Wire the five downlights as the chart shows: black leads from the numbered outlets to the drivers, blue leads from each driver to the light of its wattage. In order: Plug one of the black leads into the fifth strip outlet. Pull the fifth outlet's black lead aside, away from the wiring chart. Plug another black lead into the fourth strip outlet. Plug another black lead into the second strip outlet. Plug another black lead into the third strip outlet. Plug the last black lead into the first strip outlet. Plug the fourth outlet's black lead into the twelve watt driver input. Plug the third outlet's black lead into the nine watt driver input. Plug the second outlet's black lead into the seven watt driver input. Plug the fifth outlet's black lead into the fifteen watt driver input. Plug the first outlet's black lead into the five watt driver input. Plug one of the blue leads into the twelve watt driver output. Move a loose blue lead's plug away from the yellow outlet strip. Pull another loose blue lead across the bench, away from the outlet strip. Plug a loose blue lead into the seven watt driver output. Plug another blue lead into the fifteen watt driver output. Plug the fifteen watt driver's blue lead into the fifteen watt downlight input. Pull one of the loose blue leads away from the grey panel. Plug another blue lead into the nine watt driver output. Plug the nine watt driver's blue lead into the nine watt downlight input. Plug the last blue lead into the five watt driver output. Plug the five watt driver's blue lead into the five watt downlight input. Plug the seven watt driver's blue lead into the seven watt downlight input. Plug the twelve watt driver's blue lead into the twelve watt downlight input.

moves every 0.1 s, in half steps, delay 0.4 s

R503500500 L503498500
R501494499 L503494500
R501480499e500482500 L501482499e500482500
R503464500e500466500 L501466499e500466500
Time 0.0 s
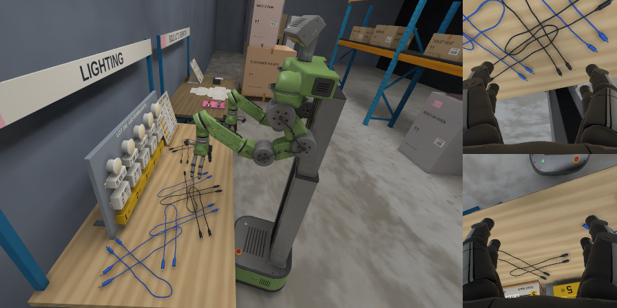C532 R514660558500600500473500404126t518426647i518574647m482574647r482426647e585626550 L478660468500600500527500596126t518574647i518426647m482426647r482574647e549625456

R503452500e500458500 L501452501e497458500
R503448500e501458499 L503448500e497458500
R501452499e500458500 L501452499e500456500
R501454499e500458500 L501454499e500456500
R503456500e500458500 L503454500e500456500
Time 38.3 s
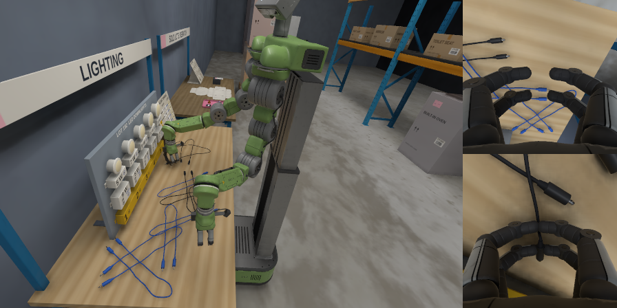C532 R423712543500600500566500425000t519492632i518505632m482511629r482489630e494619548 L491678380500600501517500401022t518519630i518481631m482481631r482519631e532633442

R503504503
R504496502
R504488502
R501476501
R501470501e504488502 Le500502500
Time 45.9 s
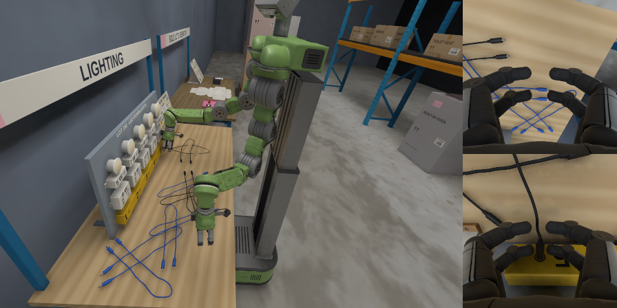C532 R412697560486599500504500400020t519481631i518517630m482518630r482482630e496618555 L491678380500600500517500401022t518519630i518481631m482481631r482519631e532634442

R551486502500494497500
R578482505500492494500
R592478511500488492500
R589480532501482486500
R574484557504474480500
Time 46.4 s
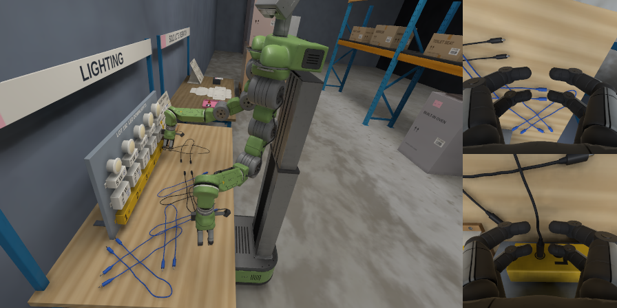C532 R415695560486599500506500400022t519481631i518519631m482519631r482481631e500619555 L491678380500600500517500401022t518519630i518481631m482481631r482519631e532634442

R547490581505468476500
R521498597507466475500
R502500603510464475500
R491502600511464476500e426456538 Le500502500
R472506585511466479500
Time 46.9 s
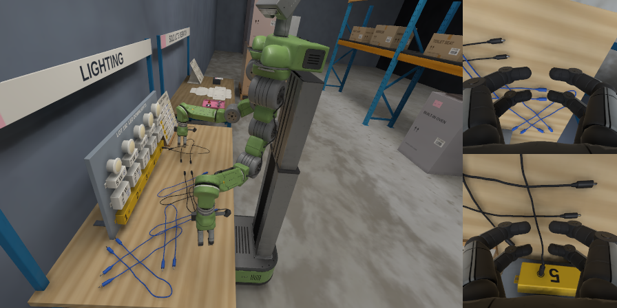C532 R437690567495600500521501402022t519481631i518519631m482519631r482481631e515621555 L491678380500600501517501401022t518519630i518481631m482481631r482519631e532634442

R455512566511470482500
R456534538510478488500
R467552514507486493500
R482548501504492496500e459504502
R489530499503494500500e480514499 Le500498500
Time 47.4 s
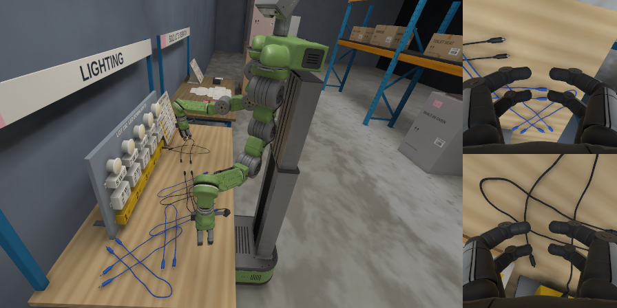C532 R437691593515598509551500414022t519481631i518519631m482519631r482481631e499612565 L490678380500600500517500401022t518519630i518481631m482481631r482519631e532634442

R497514500
R501502501
hold
hold
R503508497501504499500t500502500i500497500m500497500r500503500
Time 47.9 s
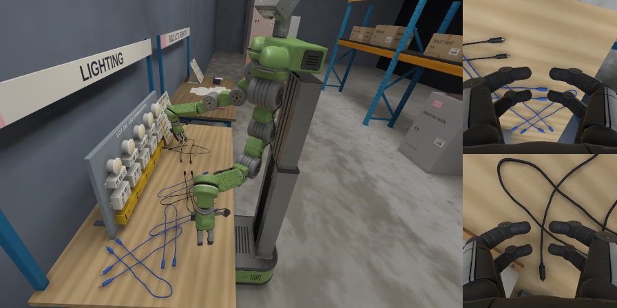C532 R429702598522596516562499421022t519481631i518519631m482519631r482481631e483610568 L490678380500600500517500401022t518519630i518481631m482481631r482519631e532634442

R504518496501506499500t500501499i500497499m500497499r500503499
R506524497500506500500t500506497i500490495m500490495r500510495
R506528497500506500500t500501500i500499500m500499500r500501500
R504526499501506501500t500505498i500493497m500492497r500508497
R504520499t500499502i500502503m500502503r500498503
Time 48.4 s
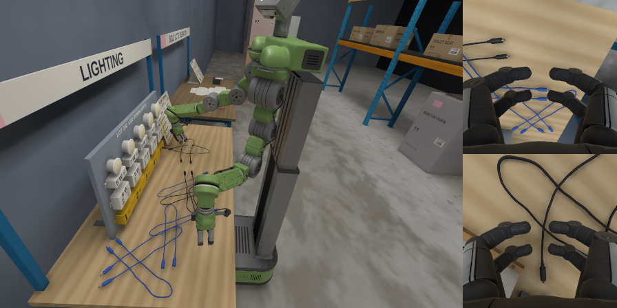C532 R429703598522596517561500421022t519481631i518519631m482519631r482481631e483610568 L491678380500600500517500401022t518519630i518481631m482481631r482519631e532634442

R503514500t500501500i500497500m500497500r500503500
R501510499t500499501i500503502m500504502r500496502
R501506499i500502501
hold
hold
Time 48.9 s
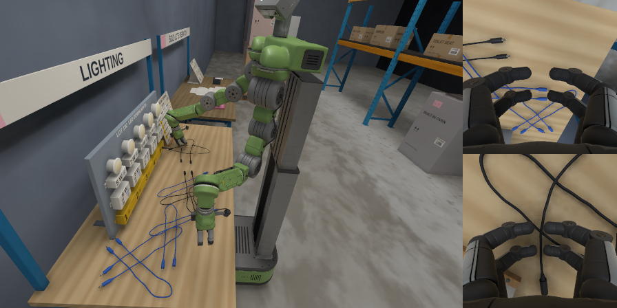C532 R430710597523596516557501418010t519486629i518512628m482511628r482489628e479610569 L491678380500600500517500401022t518519630i518481631m482481631r482519631e532634442

Rt500503501i500498501m500499502r500501502
Rt500505500i500495500m500497501r500503501
Rt500505500r500504501
Rt500504500i500495500m500496501r500504501
Rt500504500i500495500m500496501r500504501
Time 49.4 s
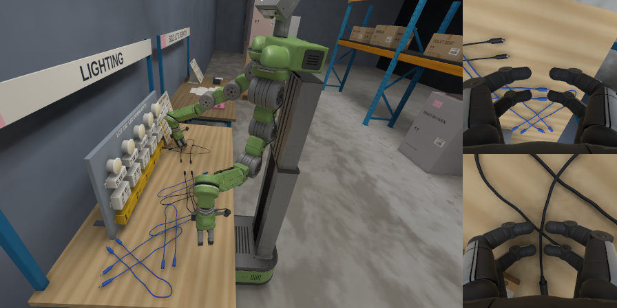C532 R429712597522596516557501418013t519485630i518515630m482513629r482487629e478609569 L491678380500600500517500401022t518519630i518481631m482481631r482519631e532634442

Ri500495500m500496501r500504501
Rt500504501i500495500m500496501r500504501
Rt500504500i500495500m500495500r500505500
R508502500t500504500i500494499m500495500r500505500
R511496503t500505499i500493499m500497500r500503500
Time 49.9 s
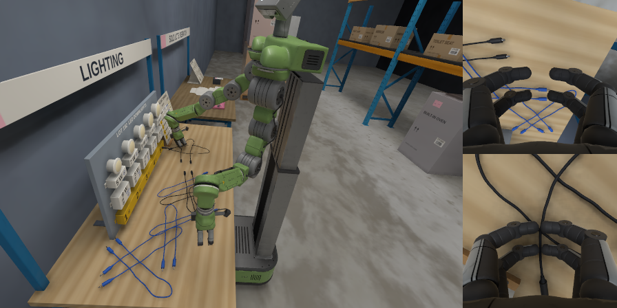C532 R429711597522596516557501418000t519492630i518508631m482509630r482491630e478609569 L491678380500600500517500401022t518519630i518481631m482481631r482519631e532634442

R517488504501504499500t500506499m500499499r500501499e527526494
R531484504501510499500t500505496i500491494m500492495r500508495e549540491
R547482504500514500500t500511491i500483487m500484489r500516489
R561486501500518500500t500516486i500475479m500477483r500523483
R568490500500520500500t500517486i500475479m500476481r500525481
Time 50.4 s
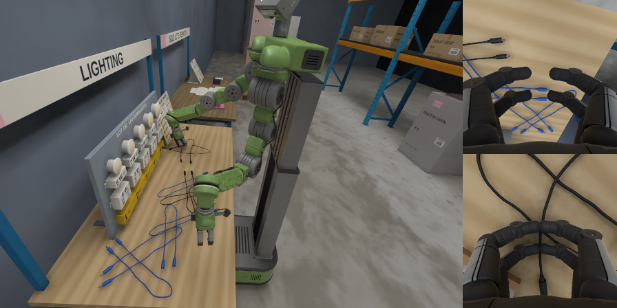C532 R430711597522596516557501418000t519494633i518506633m482508632r482492632e479610569 L490678380500600500517500401022t518519630i518481631m482481631r482519631e532634442

R568494500499522499500i500475480m500476482
R568496497499522499500t500516488r500524482
R567498496500522497500
R568500492500522497500
R568500489499520499500
